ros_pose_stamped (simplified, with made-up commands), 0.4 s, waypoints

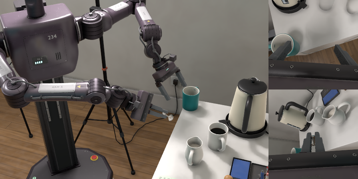R 552 339 1003, 28 83 -49, 43 -56 -70, 8. L 370 497 948, 51 30 -81, 39 -92 -8, 110. Camera 1519 -176 1873, -76 31 -57, 41 91 -4
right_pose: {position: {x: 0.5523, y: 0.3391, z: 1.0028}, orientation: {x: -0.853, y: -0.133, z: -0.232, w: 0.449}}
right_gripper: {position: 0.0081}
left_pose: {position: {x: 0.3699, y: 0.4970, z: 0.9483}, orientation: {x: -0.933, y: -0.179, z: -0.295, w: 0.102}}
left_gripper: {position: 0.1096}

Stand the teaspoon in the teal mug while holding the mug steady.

right_pose: {position: {x: 0.5481, y: 0.3652, z: 1.0243}, orientation: {x: -0.794, y: -0.286, z: -0.354, w: 0.404}}
right_gripper: {position: 0.0001}
left_pose: {position: {x: 0.3374, y: 0.5408, z: 0.9335}, orientation: {x: -0.818, y: -0.435, z: -0.324, w: 0.193}}
